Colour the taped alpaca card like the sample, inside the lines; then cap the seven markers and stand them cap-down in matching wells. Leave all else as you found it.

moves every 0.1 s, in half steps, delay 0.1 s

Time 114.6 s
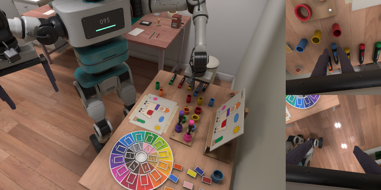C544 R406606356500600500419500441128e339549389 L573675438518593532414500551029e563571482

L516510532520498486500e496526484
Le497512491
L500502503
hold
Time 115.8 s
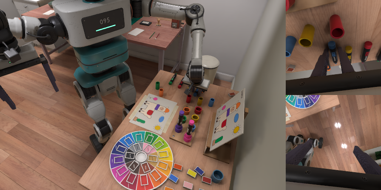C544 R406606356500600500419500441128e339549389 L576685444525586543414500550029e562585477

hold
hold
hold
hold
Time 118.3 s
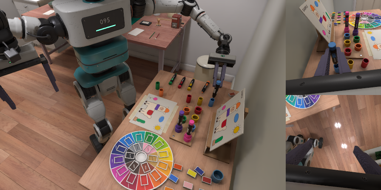C544 R406606356500600500419500441128e339549389 L590652418474550417404500529019e563591528

L500502500
L499510499503500500500
L499520499
L499526499
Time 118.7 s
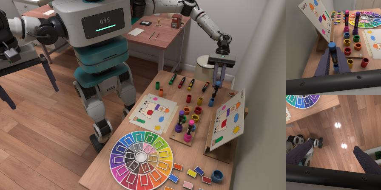C544 R406606356500600500419500441128e339549389 L590653418474551418404500529019e563592528

L500530500e502504490
L501530501503500500500
L501526501
L499526501504500499500
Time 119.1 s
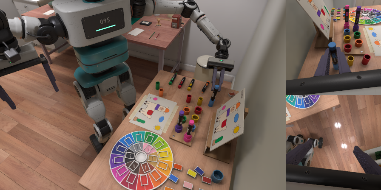C544 R406606356500600500419500441128e339549389 L590659418474551418404499530019e564593526

L500538503
L500546506507500499500
L500546506511500498500
L500548508513500496500
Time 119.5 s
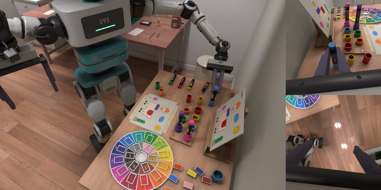C544 R405606357500600500419500441128e339549389 L590662418474551418404499529019e564595524

L501556510516500496500
hold
hold
hold
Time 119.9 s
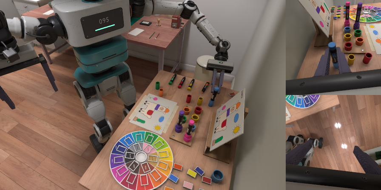C544 R405606357500600500419500441128e339549389 L590662417475552418404500529019e564595523

L500538508507500499500
L498520507503500500500
L498506504503500500500
L497494500501500501500
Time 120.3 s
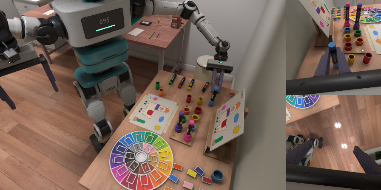C544 R406606356500600500419500441128e339549389 L590662418475551418404500529019e564595525

L489480491501502501500
L481466477500504500500
L467464459500504500500
L452466443500506500500
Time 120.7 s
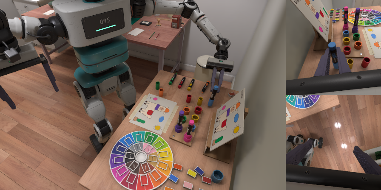C544 R406606356500600500419500441128e339549389 L586656413473551419405499531019e564593524

L444468435500508500500
L443470433500508500500e508488465
L443474433500508500500e510486455
L441478432499510499500
